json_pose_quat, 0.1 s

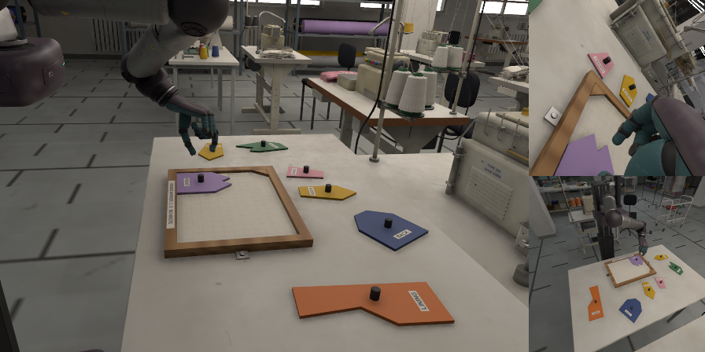R 430 136 88, 11 -30 -95, 98 -12 15, 19, tips 15 23 125, 15 71 125, 6 44 74, -10 40 66, -22 39 59. Base. Camera 310 -785 427, 27 87 -40, 96 -27 4
{"arm": {"position": [0.430, 0.136, 0.088], "rotation": [0.151, 0.744, 0.648, -0.060], "gripper": 0.019, "thumb": [0.015, 0.023, 0.125], "index": [0.015, 0.071, 0.125], "middle": [0.006, 0.044, 0.074], "ring": [-0.010, 0.040, 0.066], "little": [-0.022, 0.039, 0.059]}, "base": [0.000, 0.000, 0.000]}

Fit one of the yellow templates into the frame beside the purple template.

{"arm": {"position": [0.442, 0.185, 0.097], "rotation": [0.158, 0.749, 0.642, 0.043], "index": [0.016, 0.071, 0.125], "little": [-0.021, 0.039, 0.059]}}
